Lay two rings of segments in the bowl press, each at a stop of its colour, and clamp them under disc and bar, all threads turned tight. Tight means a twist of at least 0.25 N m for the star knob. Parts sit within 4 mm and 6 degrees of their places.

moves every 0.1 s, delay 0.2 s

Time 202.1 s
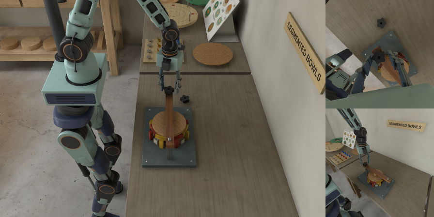C543 R507718512500600500596500473058e455578505

R500500500500485500500
R500500500500495500500
hold
hold
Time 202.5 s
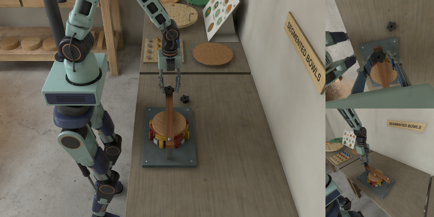C543 R507718512500600500600500509046e455578503

hold
R501500500500503499500
R501500500500511499500
R501500500500521499500
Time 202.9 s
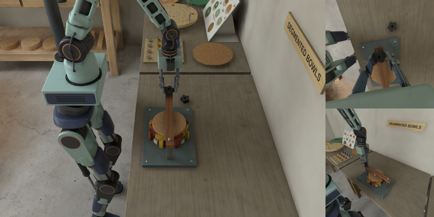C543 R507718512500600500600500510042e455578503

R502500500501534499500
R502500500501545499500
R502500500501554499500
R502500500500558499500
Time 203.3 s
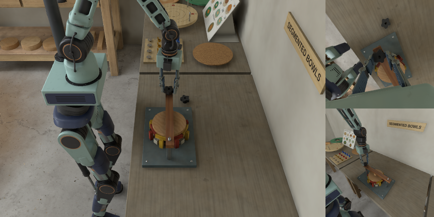C543 R507718512499600500596501472042e455578504

R502500500500560499500
R502500499500559499500
R502500499501559499500
R502500499501560499500
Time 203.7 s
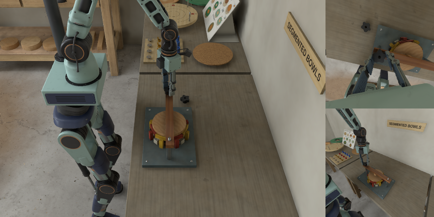C543 R506718512499600500542500409042e454578509

R502500499500561499500
R502500499500561499500
R502500499501561499500
R502500498501560499500e499502515
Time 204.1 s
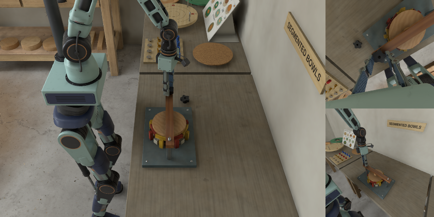C543 R506718512499600500456499410042e454578513

R501500498501560499500
R501500498500559499500
R501500498500561500500
R501500498500560500500
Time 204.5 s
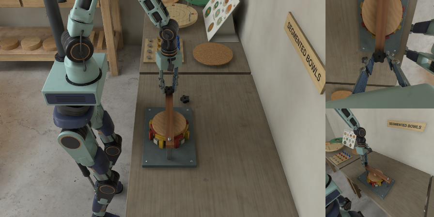C543 R506718512499600500403499476042e453578519

R500501499500560500500
R500501499500560500500
R500501499500560500500
R499501499500559500500
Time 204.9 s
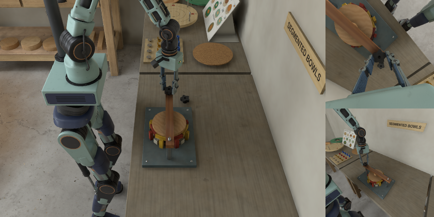C543 R507718512500600500420500560042e454579525

R499501500500555500500
R499501500500551500500
R499501500501541500500
R499501501501528500500e501508519
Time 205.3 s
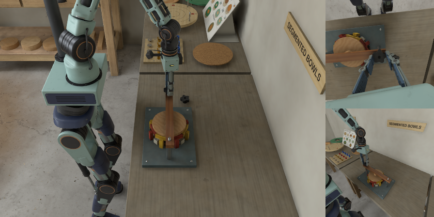C543 R507718512500600500492500600042e453581533

R499501501501514500500
hold
R499501501501501500500
hold
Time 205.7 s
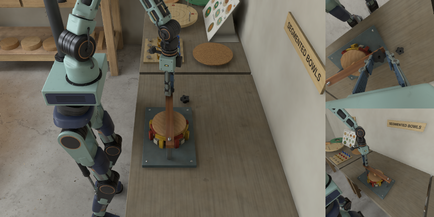C543 R507718512500600500527500596042e453584540

R499501501501500500516
hold
hold
hold
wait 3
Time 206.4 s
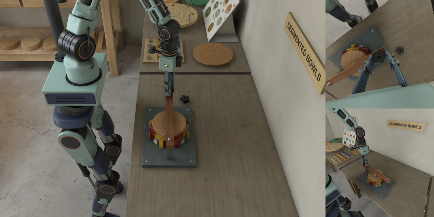C543 R507718512500600500527500596042e453584540

R500500500500500500500
R500500500500498500500
R501499500500489500500
R501499498500478500500
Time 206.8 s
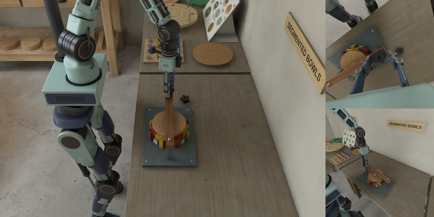C543 R507719512500600500527500596058e454584540

R501499498500465500500
R501499499500454500500
R500499500500448500500
R500500500499444500500
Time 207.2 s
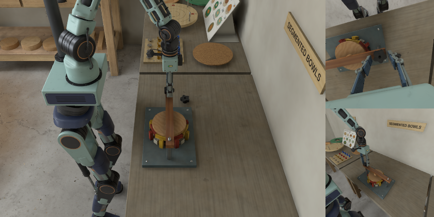C543 R507718512500600500487500599058e454583536

R500500500499443499500
R500500500500442499500
R500500499500444500500
R500500500500444500500
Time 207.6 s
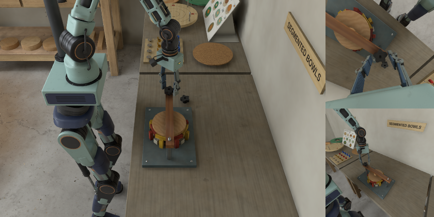C543 R507718512500600500411500546058e454580526

R500500500500443500500
R500500499500442500500
R500500500500443500500
R500500500499444500500
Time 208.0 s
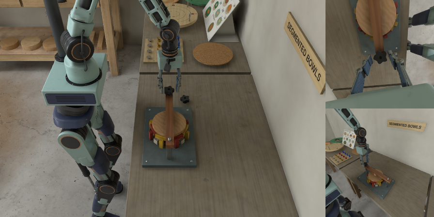C543 R507718512500600500404500473058e454579522

R500500500499443500500
R500500500500443500500
R500500500500444500500
R500500500500443500500
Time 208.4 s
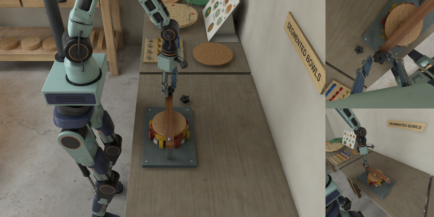C543 R507718512500600500466500406058e454578515

R500499500500443500500
R500499499500443500500
R500500499499443500500
R500500500499443500500
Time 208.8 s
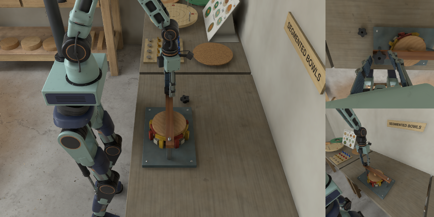C543 R507718512500600500540500408058e454578511

R500500500500446500500
R500500500500449500500
R500500500500460500500
R500500500500470500473
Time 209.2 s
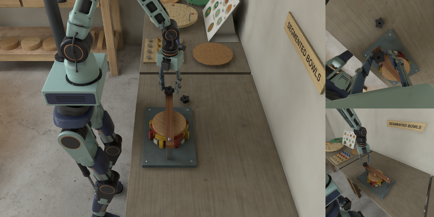C543 R507718512500600500595500467058e454578507

R500500500500485500500
R500500500500495500500
hold
hold
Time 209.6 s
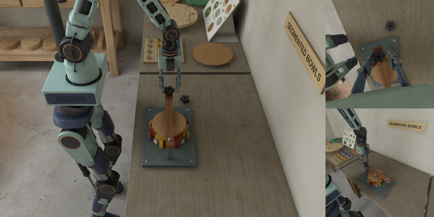C543 R507718512499600500600501504042e454578504

hold
R502500500500502499500
R502500500500510499500
R502500500500521499500
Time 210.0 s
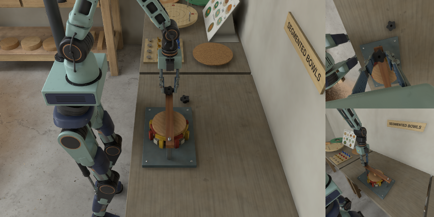C543 R507718512499600500600501504042e455578504

R502500500500533499500
R502501500500544499500
R502501499500552499500
R502501499500557499500
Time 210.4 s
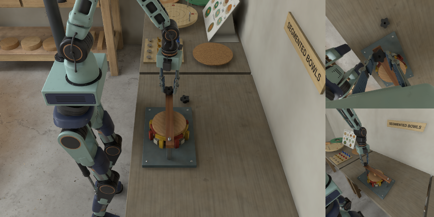C543 R507718512499600500595501469042e454578506

R503501499500557499500
R503501499500558499500
R503501499500559499500
R503501499500558499500
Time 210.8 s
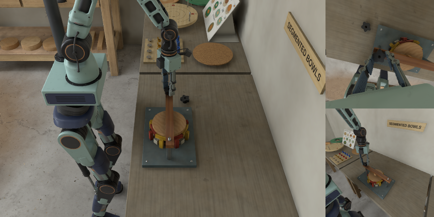C543 R506718512499600500542500409042e454578510

R503501498500557499500
R503501498500558499500e500501514
R502501498500559499500
R502501498500558499500
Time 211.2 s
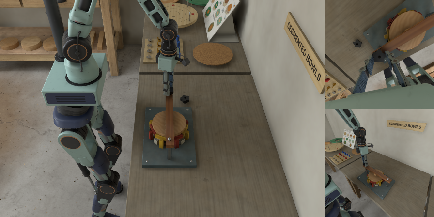C543 R506718512499600500460500408042e454578514

R502501498501557499500
R502501498501558499500
R501501498500558499500
R501501498500557500500
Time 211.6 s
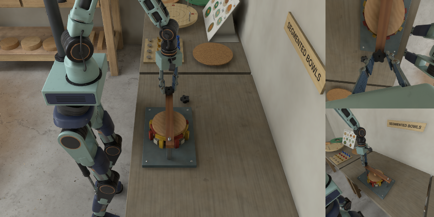C543 R506718512499600500405499469042e453578520

R501501498500553500500
R500501498500548500500
R500501498500541500500
R500501498500535500500
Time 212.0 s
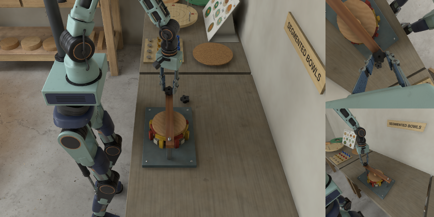C543 R507718513500600500412500547042e453579525

R499501499500531500500e501504513
R499501499500528500500
R499501499500526501500
R498501498500524501500
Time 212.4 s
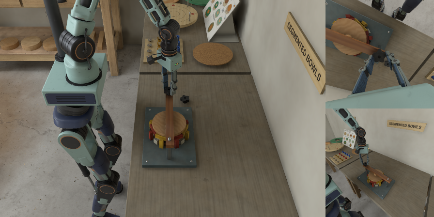C543 R507718512500600500442500581042e453580529

R497501498500520501500
R495501498500516501500
R494502498499511501500
hold
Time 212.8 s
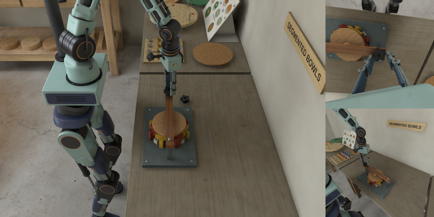C543 R509718513501600501465500594044e454581532

R492501499500504502500
R492501499
hold
R492501499500501503517
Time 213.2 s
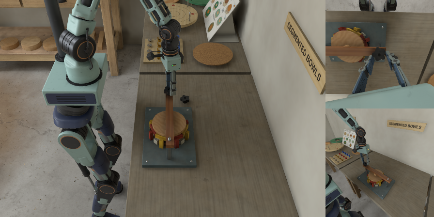C543 R509718512502600500471501596043e453581533

hold
R494501499
R500500500500501500500
hold
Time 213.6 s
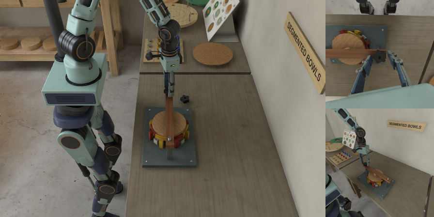C543 R507718512500600500471500596059e454582534

hold
hold
R500492500
R501483501500499500500
R504481505500495500500
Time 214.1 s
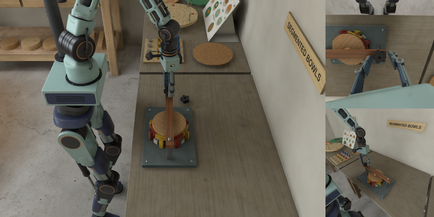C543 R507718512500600500472500596060e453581533

R509485511500488500500
R516493517500475500500
R521501523500462500500
R524509527499454500500
